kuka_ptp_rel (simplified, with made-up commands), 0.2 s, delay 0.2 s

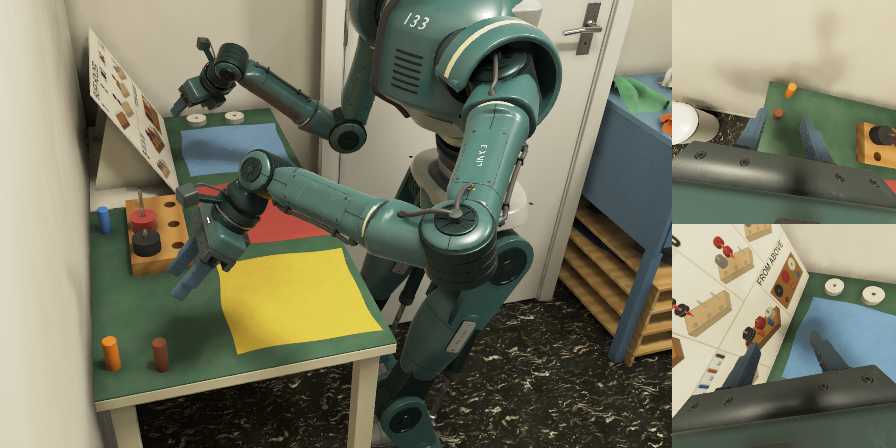R joints 8 8 8 120 -28 -96 -139, 437 -422 938, 37 -61 -69, -86 -51 -1, 69. L joints 64 55 -78 114 -143 68 66, 535 222 953, 64 -2 -77, -1 -100 1, 47. Torso joints 438. Base. Camera 572 1035 1583, -27 -79 -55, -95 30 4

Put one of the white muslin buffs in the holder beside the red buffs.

R: PTP_REL {A1 0.55, A2 1.82, A3 3.98, A4 -3.79, A5 1.79, A6 0.82, A7 1.01}
